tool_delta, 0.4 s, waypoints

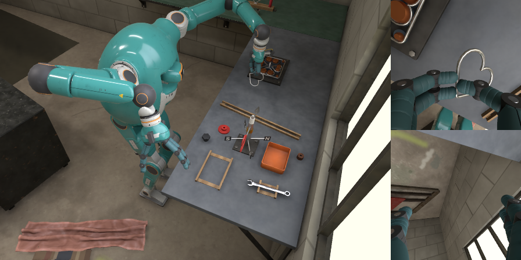R -81 802 547, 24 85 -47, 95 -30 -5, 126, tips 0 -75 146, 12 74 147, -12 74 147. L 327 973 1249, 0 100 -1, 13 -1 -99, 0, tips 0 10 130, 12 -6 131, -12 -6 131. Base. Camera 1075, 2 75 66, 100 -2 0

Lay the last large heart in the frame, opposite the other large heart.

R501500499m500500500 L547442500501500433501t500489492i500507496m500507496 B500500500
